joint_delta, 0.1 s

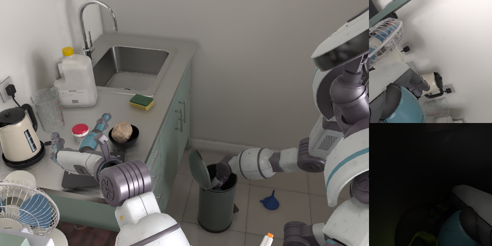R joints 33 21 5 58 33 -48 -4, 477 -465 139, -38 22 -90, 88 -22 -43, 71, tips 22 12 153, 30 103 155, 6 103 155. L joints 74 44 -25 121 50 -50 123, 798 107 1040, 34 -94 0, -87 -32 39, 119, tips 21 13 152, 30 -130 154, 6 -130 154. Torso joints 278. Camera 392 726 1599, 17 -77 -61, -98 -21 0

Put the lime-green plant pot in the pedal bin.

R500500500500500500500502t500499500i500501500m500502500
